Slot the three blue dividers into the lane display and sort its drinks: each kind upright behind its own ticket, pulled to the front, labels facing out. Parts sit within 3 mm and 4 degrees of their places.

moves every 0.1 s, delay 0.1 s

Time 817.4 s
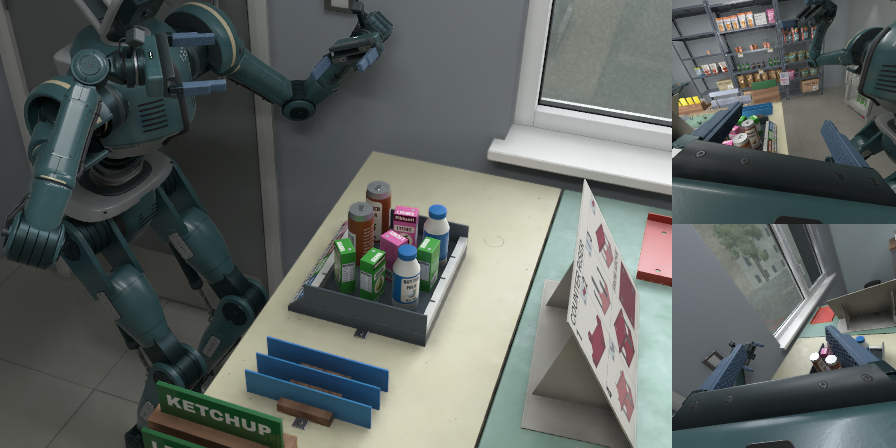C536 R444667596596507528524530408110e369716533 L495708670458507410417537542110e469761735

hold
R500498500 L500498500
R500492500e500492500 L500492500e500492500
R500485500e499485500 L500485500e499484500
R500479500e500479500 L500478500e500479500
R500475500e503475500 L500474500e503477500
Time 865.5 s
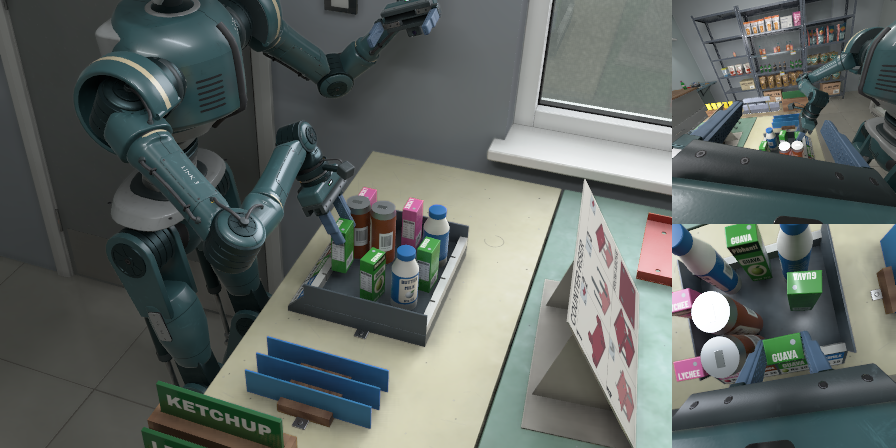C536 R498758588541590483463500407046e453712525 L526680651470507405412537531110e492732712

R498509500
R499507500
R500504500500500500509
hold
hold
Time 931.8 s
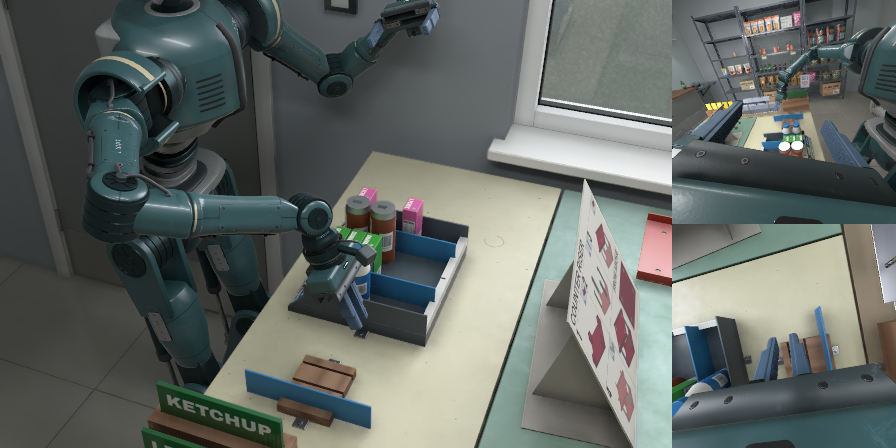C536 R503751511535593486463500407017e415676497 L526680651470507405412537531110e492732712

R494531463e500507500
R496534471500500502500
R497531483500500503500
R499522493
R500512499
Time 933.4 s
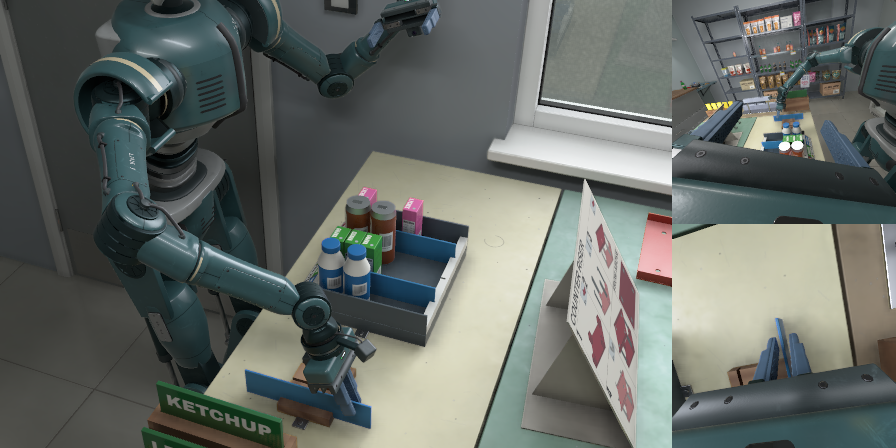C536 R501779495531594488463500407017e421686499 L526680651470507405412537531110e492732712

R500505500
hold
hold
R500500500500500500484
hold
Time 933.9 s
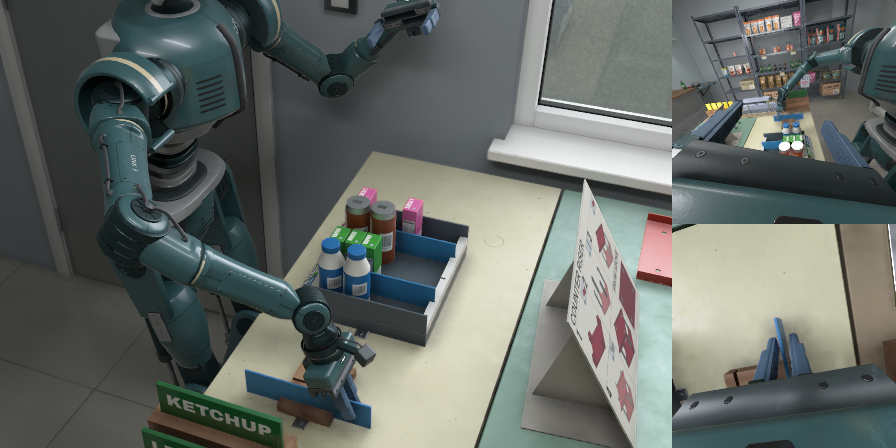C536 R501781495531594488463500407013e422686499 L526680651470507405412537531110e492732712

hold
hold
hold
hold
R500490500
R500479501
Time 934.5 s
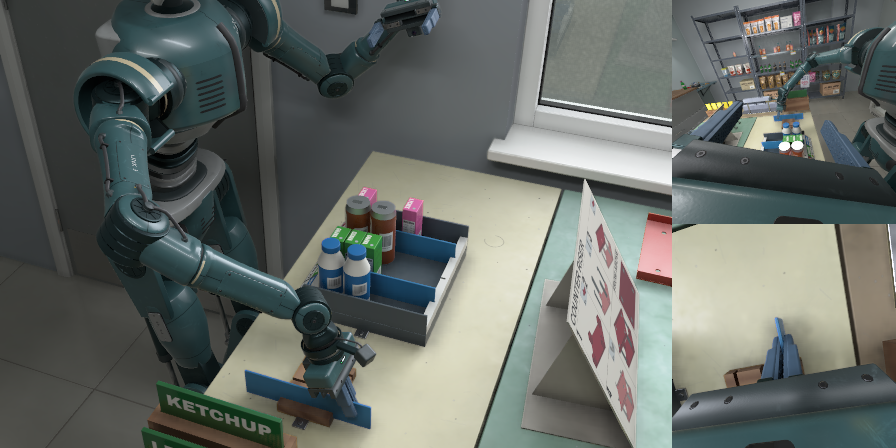C536 R501780495531594488463500407003e421686499 L526680651470507405412537531110e492732712

R502465503e492483497
R503456507
R507453515
R511454523
R515459531
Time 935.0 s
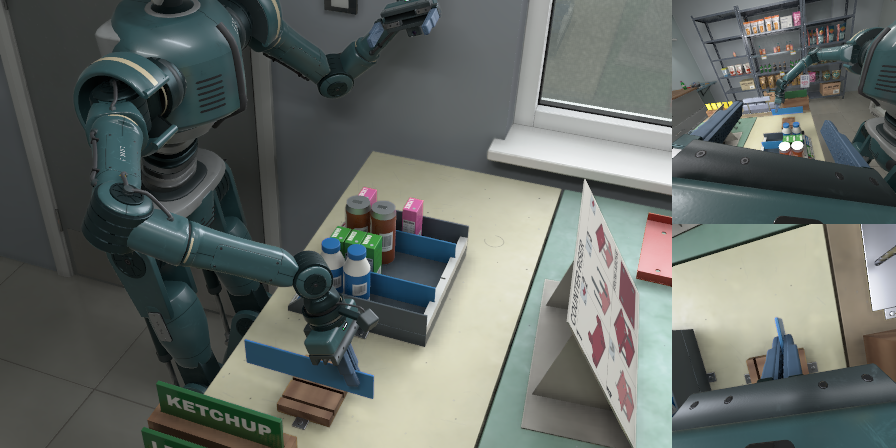C536 R503759500531594488463500407003e417677498 L526680651470507405412537531110e492732712

R517465536
R519471539e524484507
R520475542e528485509
R521479544
R521483546
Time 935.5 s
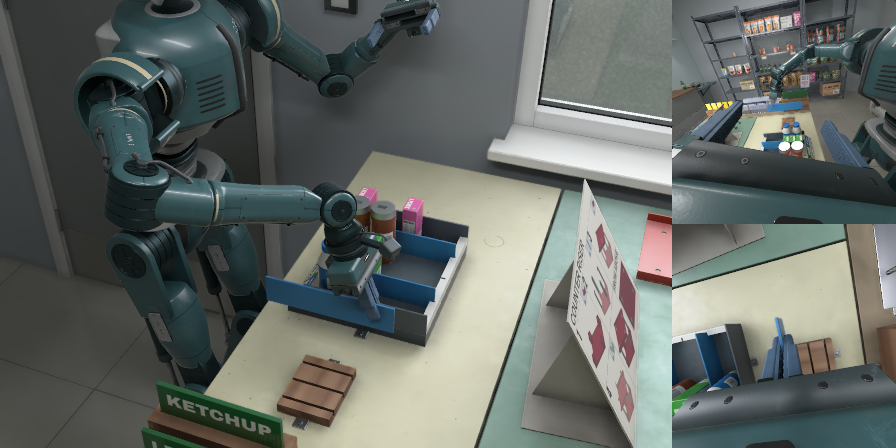C536 R513742521531594487463500407003e430670502 L526680651470507405412537531110e492732712

R522485547
R523487548
R523490548e538491524
R522493548
R523494547
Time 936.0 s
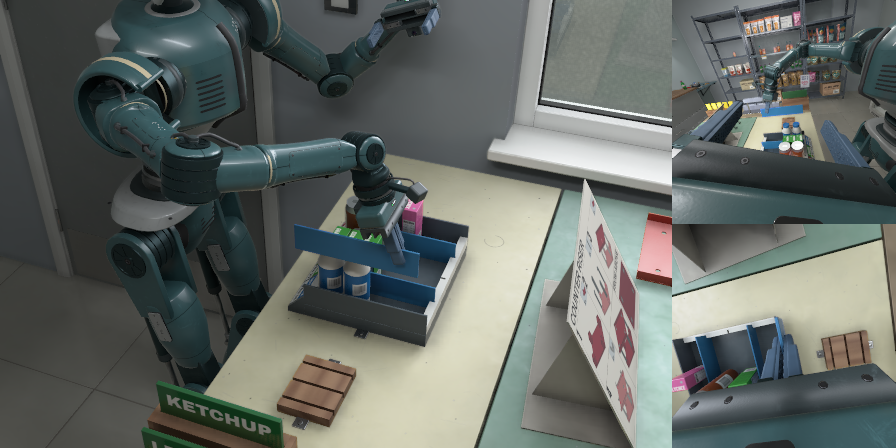C536 R525735546531594487463500407003e449666513 L526680651470507405412537531110e492732712

R523497548
R522500548
R522502548
R520506543
R516511535e522505531
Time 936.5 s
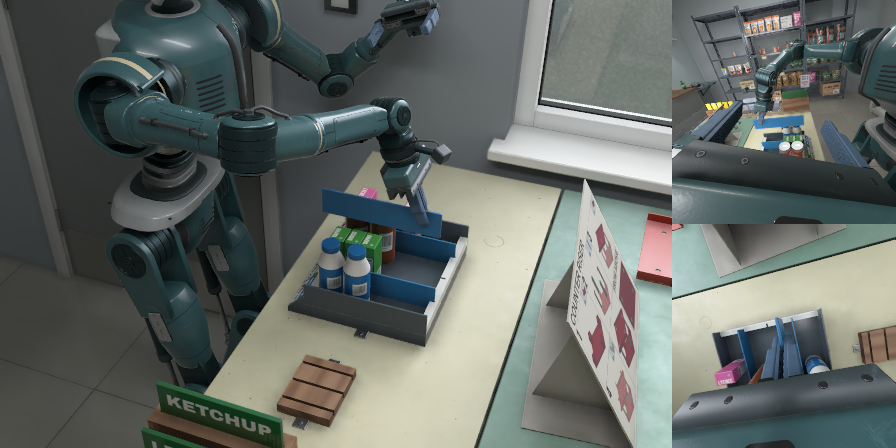C536 R537735573531594487463500407003e467668531 L526680651470507405412537531110e492732712

R510521522
R504531508
R501542501
R500549499
R499547500
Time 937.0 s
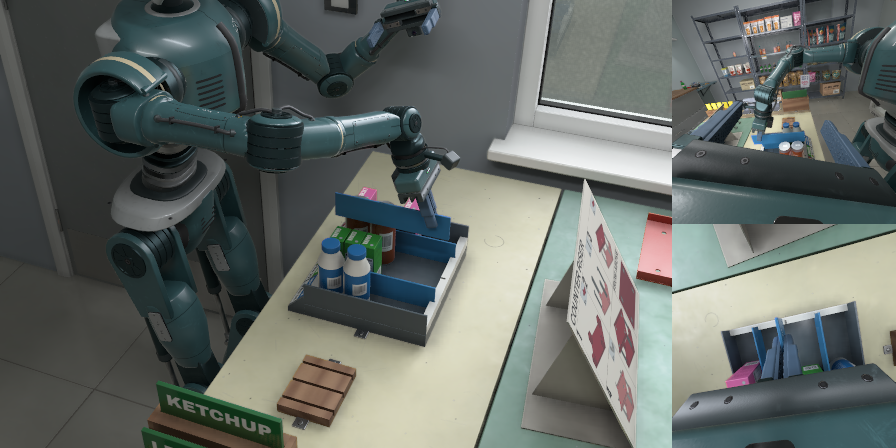C536 R540751580531594487463500407003e472677538 L526680651470507405412537531110e492732712

R499540500
R500529500
R500518499
R500508500
hold
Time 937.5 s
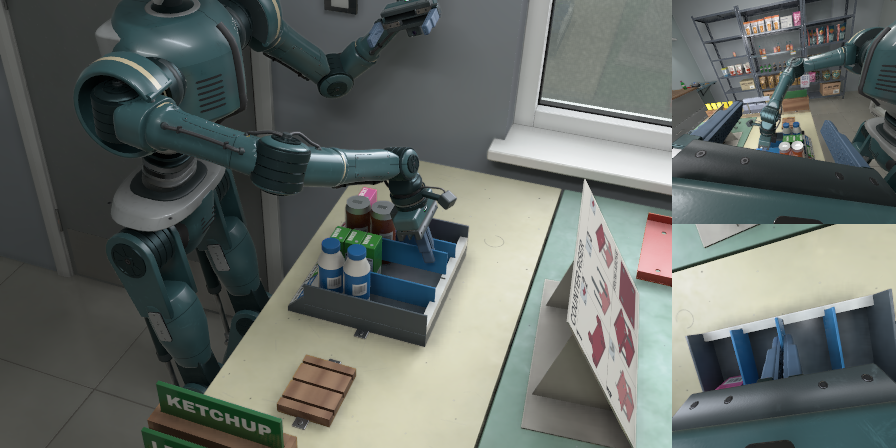C536 R540768580531594487463500407003e473686541 L526680651470507405412537531110e492732712

hold
hold
R500501500
R499503500
R499504500
R500504500
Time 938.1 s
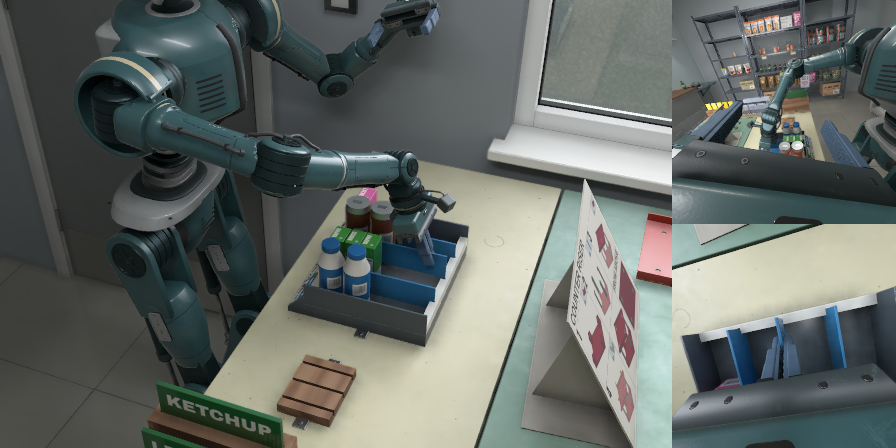C536 R540769580531594487463500407003e473686541 L526680651470507405412537531110e492732712

R500505500
R500505500
R500505500
R500505500
R500505500
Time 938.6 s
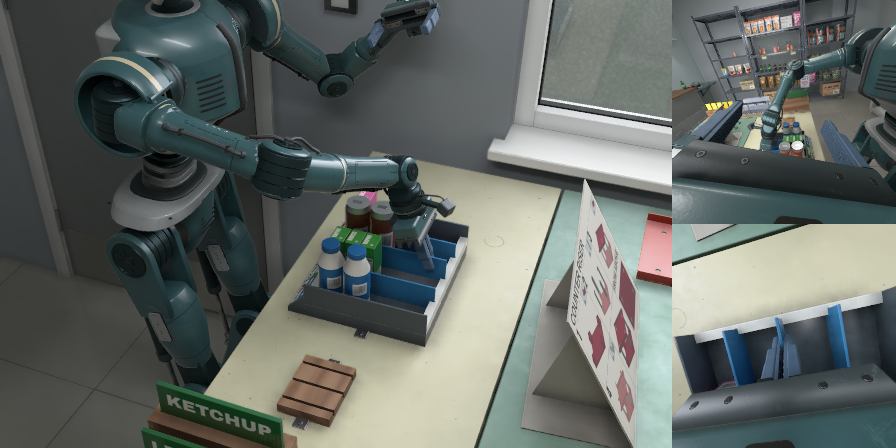C536 R540772580531594487463500407003e473688541 L526680651470507405412537531110e492732712

R500505500
R500505500
R500505500
R500504500
hold
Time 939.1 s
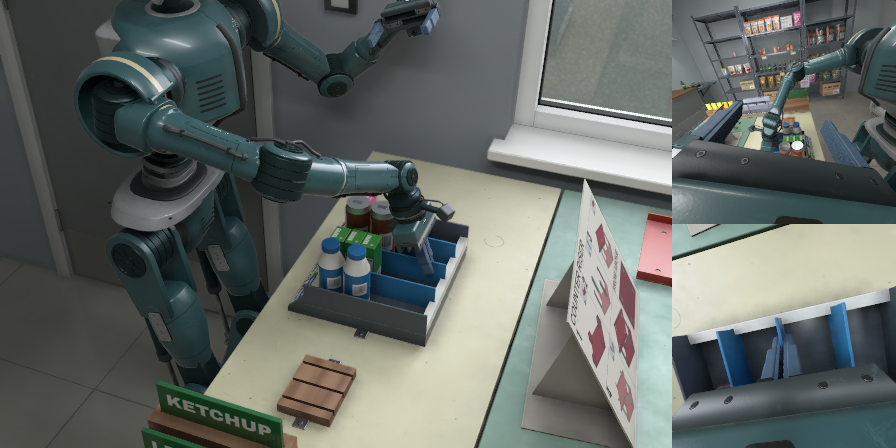C536 R540775580531594487463500407003e473690542 L526680651470507405412537531110e492732712

hold
R500501500500500500510
R500501500500500500508
R500500500
hold
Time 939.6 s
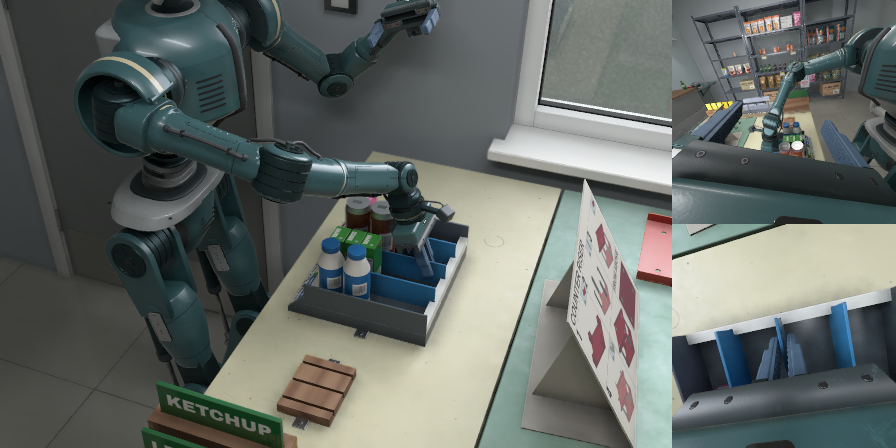C536 R540775581531594487463500407011e473690542 L526680651470507405412537531110e492732712

hold
hold
R500499500
R500491500
R500482500
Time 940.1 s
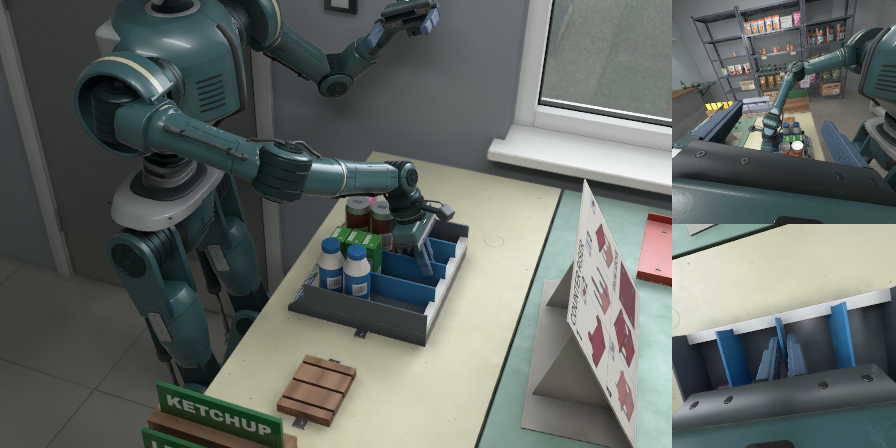C536 R540773581531594487463500407011e473689542 L526680651470507405412537531110e492732712

R500473501e501481497
R499468504500500500540
R498467516499500498540
R496470529498500496540
R495473541497500495535
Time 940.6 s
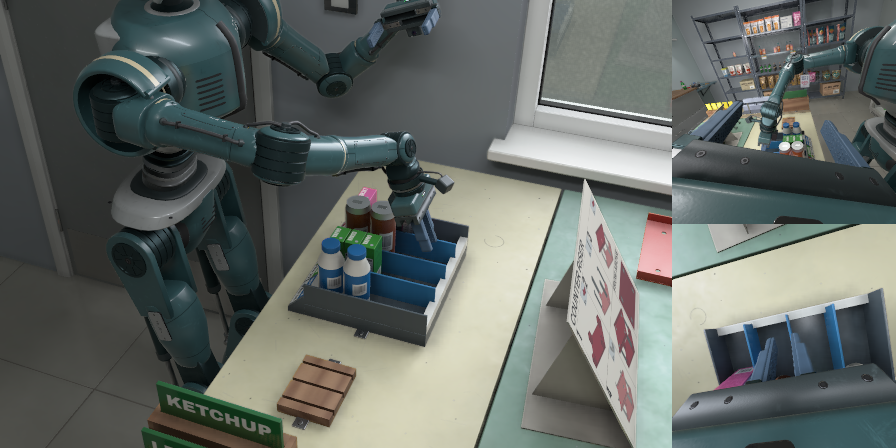C536 R539757587534593486463500407030e474679542 L526680651470507405412537531110e492732712

R494477545497500494500
R493483546497500493500
R494489543498500493500
R496498532498500495500
R497506519499500497500
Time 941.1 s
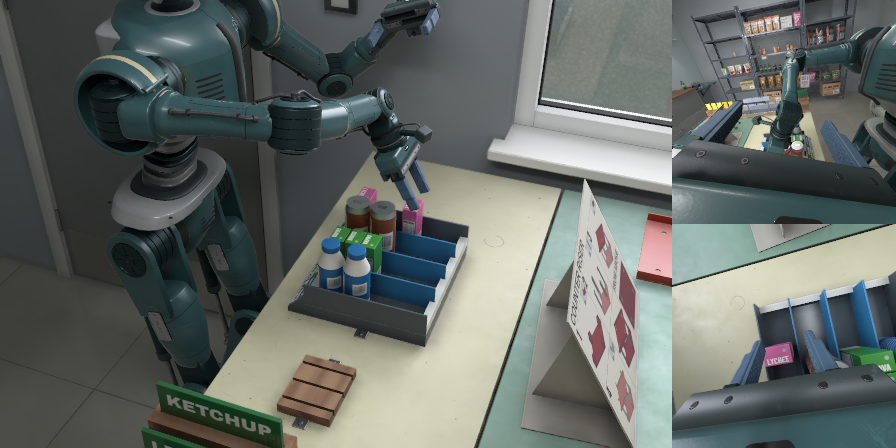C536 R536749610545588482463500407056e479675557 L526680651470507405412537531110e492732712

R499507508
R500503502500500499500
hold
hold
R500509500
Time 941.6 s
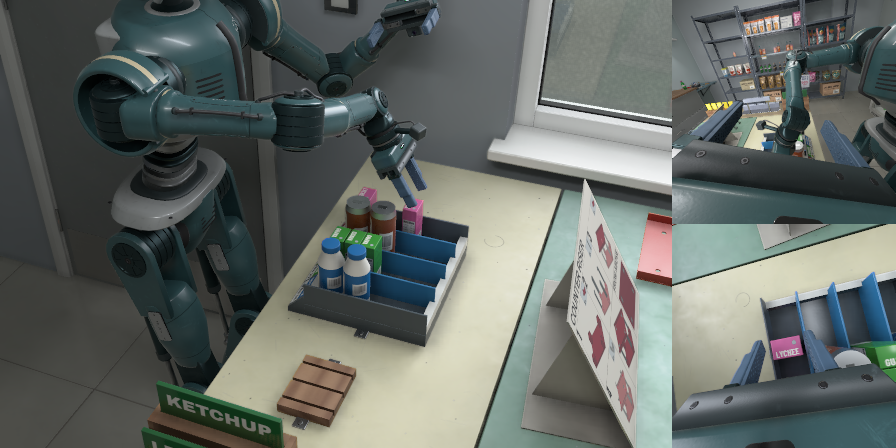C536 R536751612546587481463500407056e479676559 L526680651470507405412537531110e492732712

R500519500e501509504
R500523500e501509506
R500521500e501512505
R500514499e501509504
R499507500
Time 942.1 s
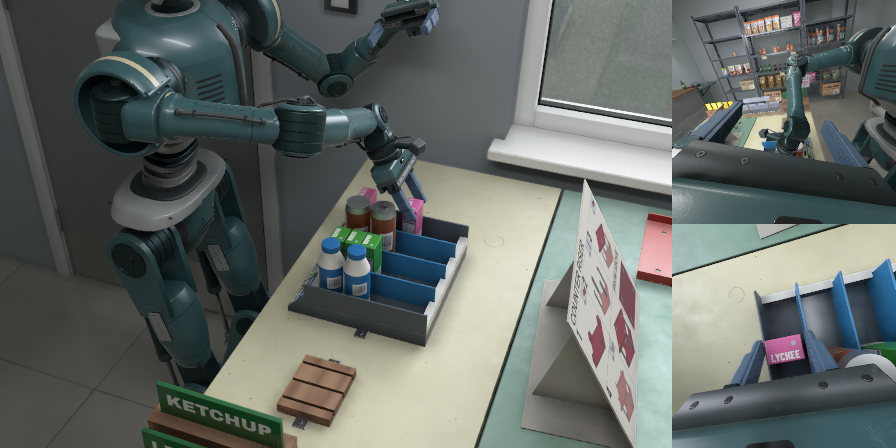C536 R536761612546587481463500407056e479682561 L526680651470507405412537531110e492732712

R500501500
R500501500
R501500500500500500490
R500500500
hold
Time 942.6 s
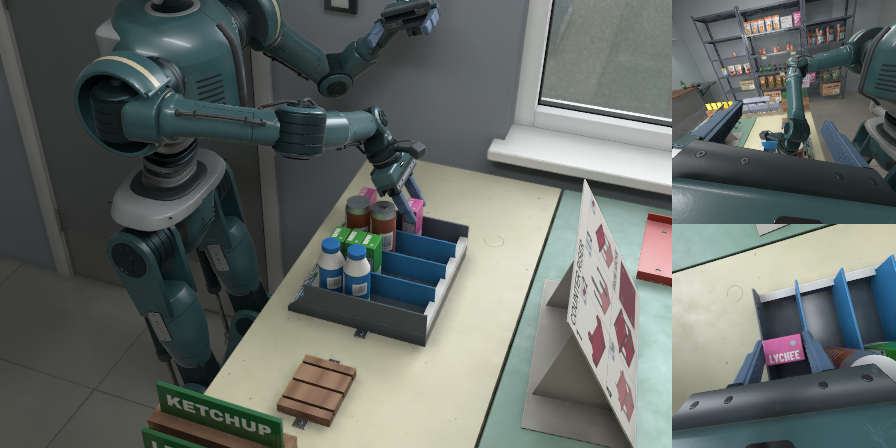C536 R536762612546587481463500407047e479682561 L526680651470507405412537531110e492732712

hold
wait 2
R500492500
R498484501
R492475503
R483470507
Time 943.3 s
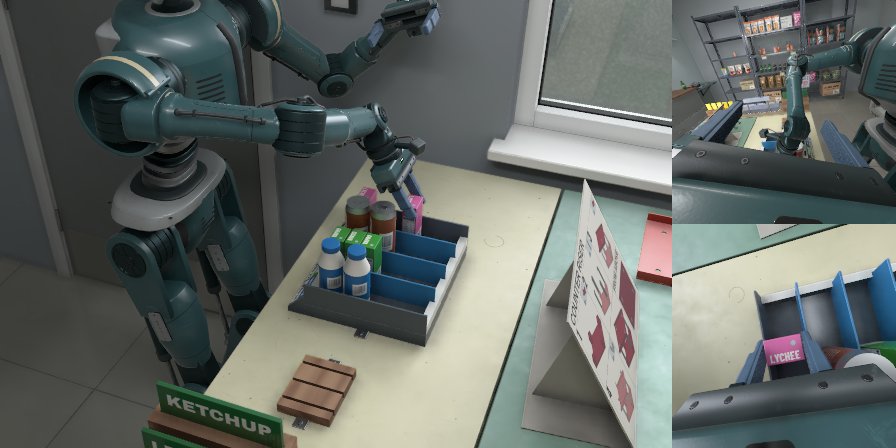C536 R535757612546587481463500407047e479678560 L526680651470507405412537531110e492732712

R474476510
R468488513
R473499511
R483505508
R492506504
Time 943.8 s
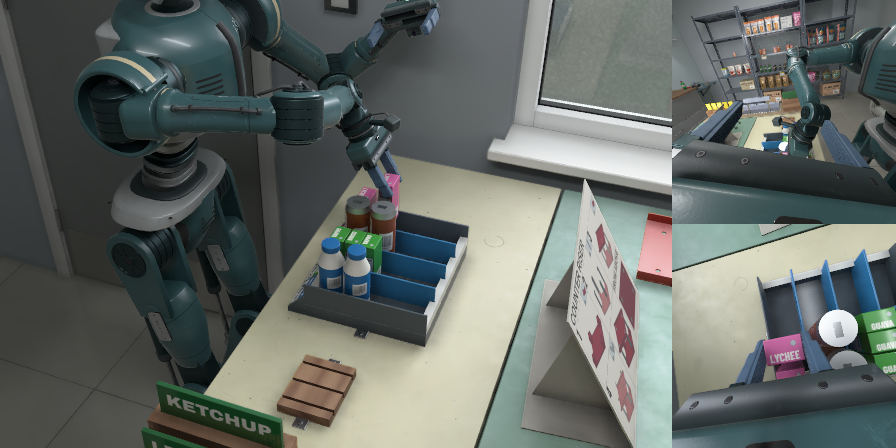C536 R522750617546587481463500407047e479674560 L526680651470507405412537531110e492732712

hold
hold
hold
R500506500
R500513500
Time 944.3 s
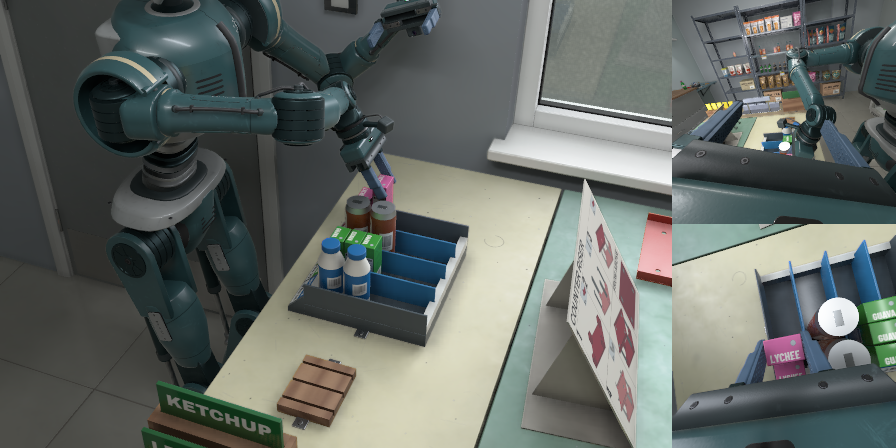C536 R520752618546587481463500407047e479675560 L526680651470507405412537531110e492732712

R499517500
R497518501
R497515501e501506505
R498512501
R499506501
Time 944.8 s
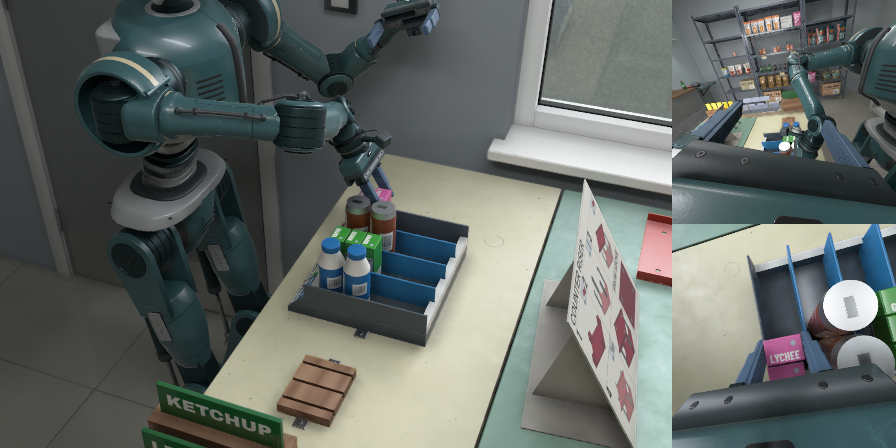C536 R520760618546587481463500407047e480680562 L526680651470507405412537531110e492732712

R499504500500500500509
hold
hold
hold
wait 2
R500492500
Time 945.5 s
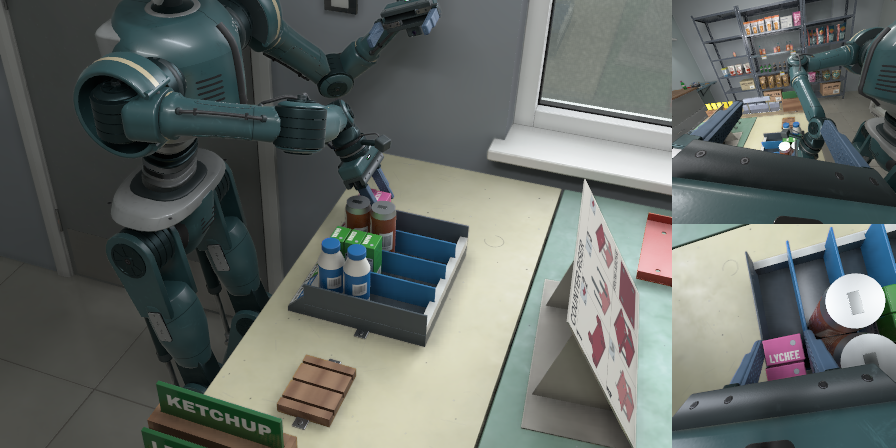C536 R519761618546587481463500407056e480680563 L526680651470507405412537531110e492732712

R500483500
R500472500500496500500
R500465499500493500540
R497465497500491500540
R493471494500490500540
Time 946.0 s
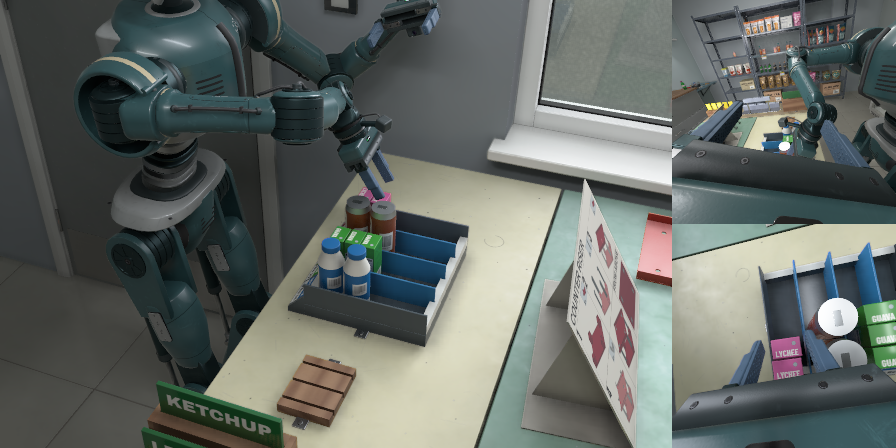C536 R519747618548587486471500404066e478671557 L526680651470507405412537531110e492732712

R486472488500487500540
R478470481500485500535e483472463
R473473477500484501500
R473478476499485501500
R479489481500489500500
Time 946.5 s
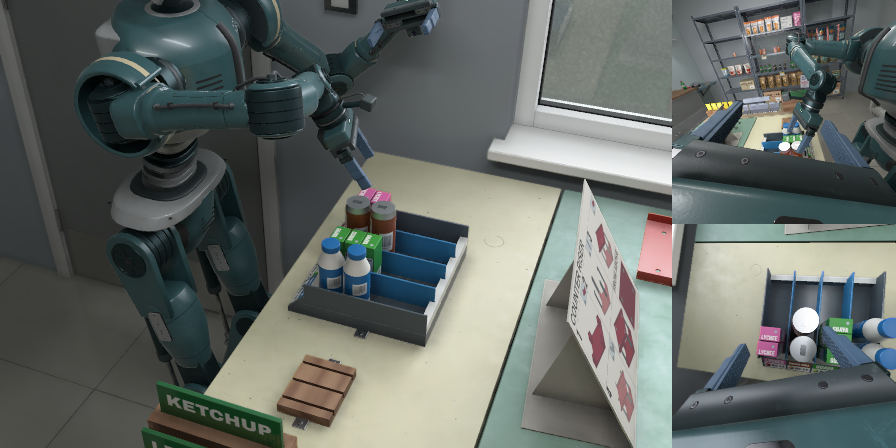C536 R507732608549587499498500400110e469659538 L526680651470507405412537531110e492732712

R486499488500492500500
R493502495
R498501499
hold
hold
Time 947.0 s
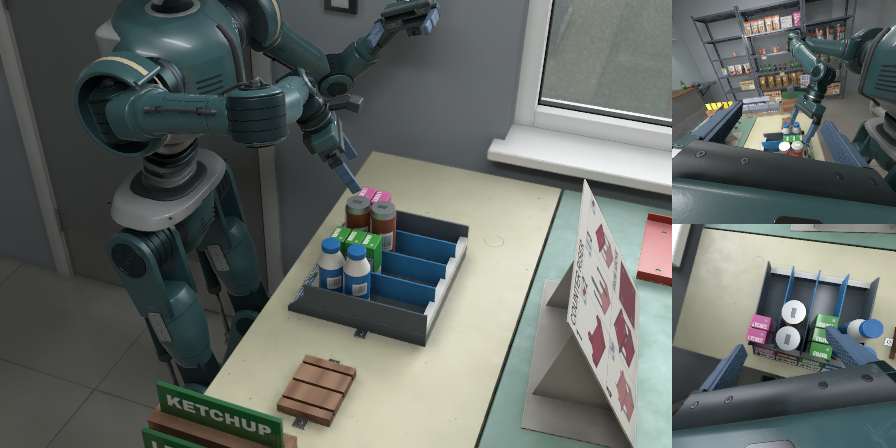C536 R503732605550587502505500400110e466659533 L526680651470507405412537531110e492732712

R504501507500502501460
R507503516500504502460
R510507523500509504460
R511512527500513505500
R511518527501515506500e519512539
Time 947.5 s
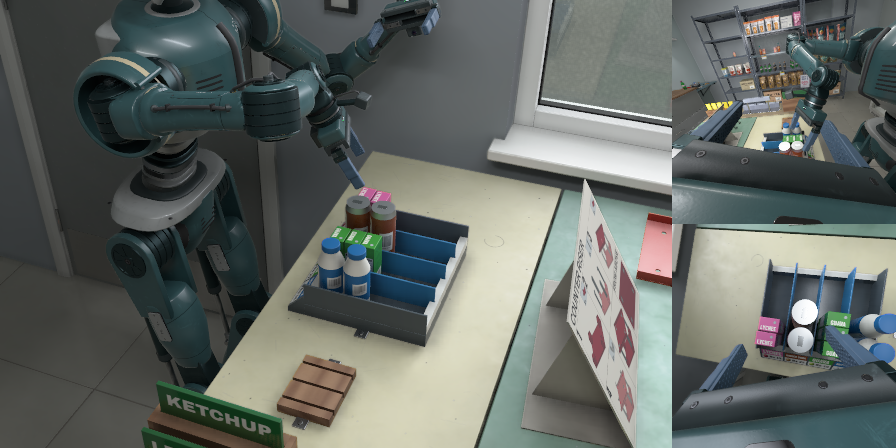C536 R507735614545589496492500400110e473662545 L526680651470507405412537531110e492732712

R509523524501516506500
R507528517501516506460
R505530511502515505467
R503525506502511504500
R501517503501507503500
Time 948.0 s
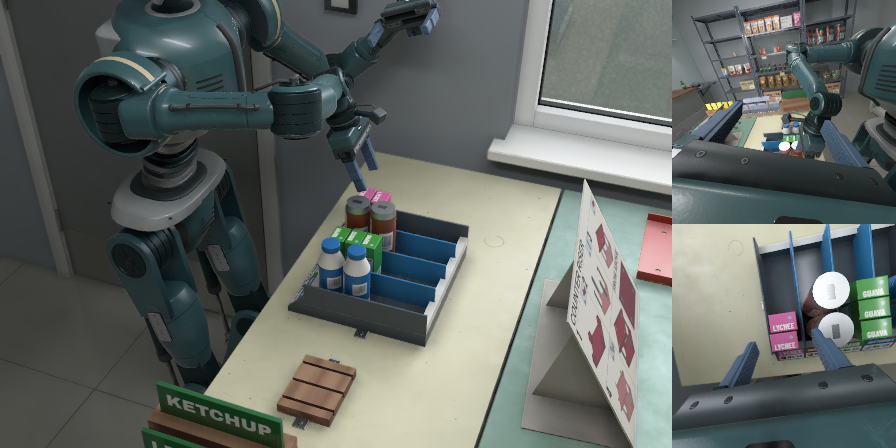C536 R511749622533594488466500406065e479672559 L526680651470507405412537531110e492732712

R500509501
R500503500500501500500
hold
hold
R500509500
R500518500
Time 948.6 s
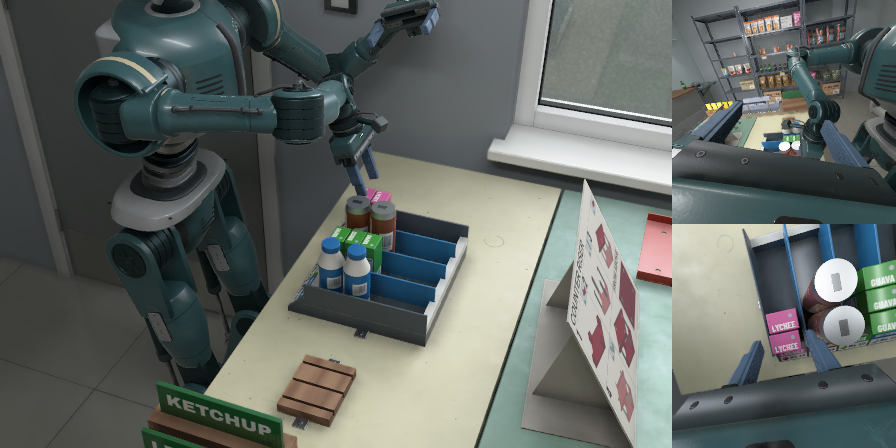C536 R511751622531594487463499407059e479675561 L526680651470507405412537531110e492732712

R499522500
R500521500
R500514500
R500507500
R500502500
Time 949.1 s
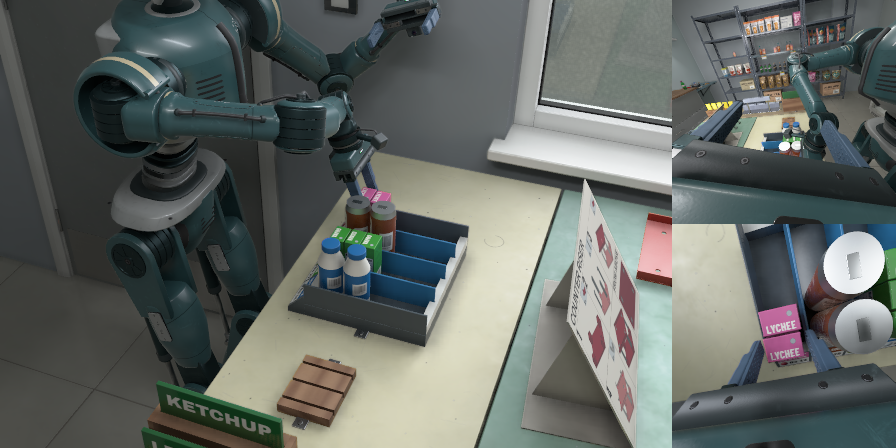C536 R511761622531594487463499407059e480680562 L526680651470507405412537531110e492732712

hold
hold
R500500500500500500487
hold
hold
hold
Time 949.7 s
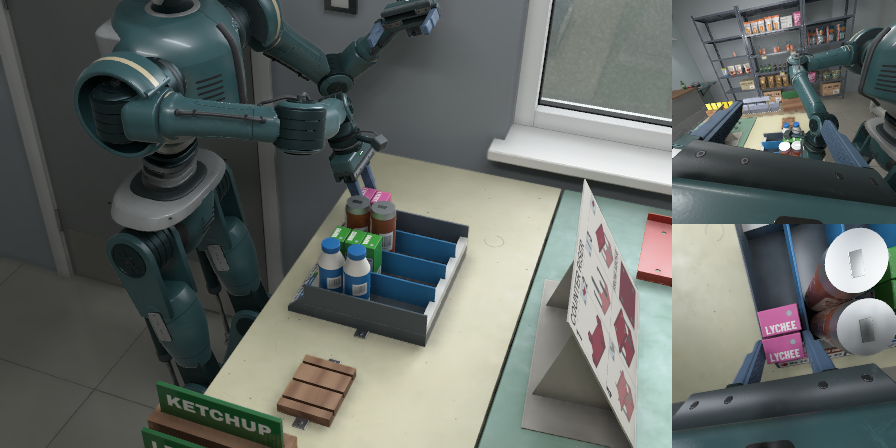C536 R511761622531594487463499407047e480680562 L526680651470507405412537531110e492732712

R500500500500500500497
hold
hold
R500496500
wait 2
R500500500
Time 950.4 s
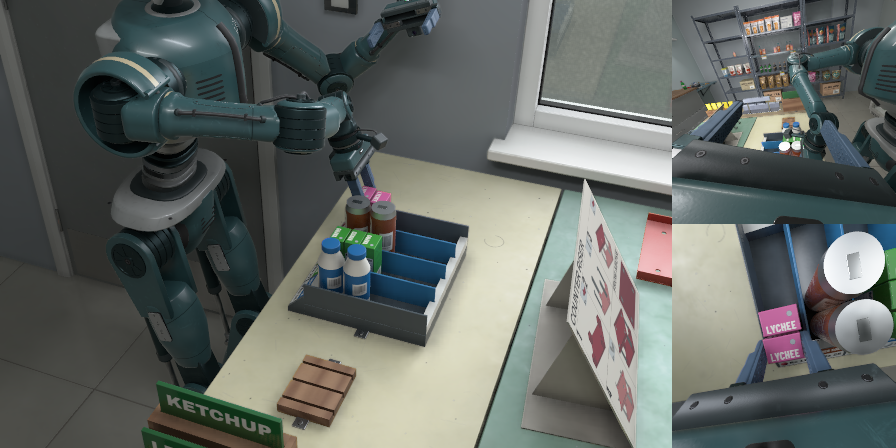C536 R511761622531594487463499407046e480679562 L526680651470507405412537531110e492732712

R500501499
R500501498
R499501498
R499502499500500500510
hold
hold
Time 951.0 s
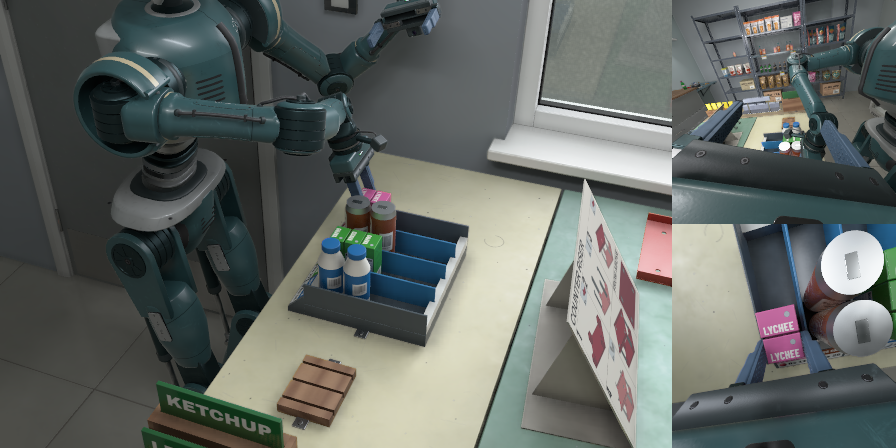C536 R511761622531594487463499407055e479680561 L526680651470507405412537531110e492732712

hold
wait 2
R500490500
R500478500500499499500
R499464498499494497500
R498455495499488496540
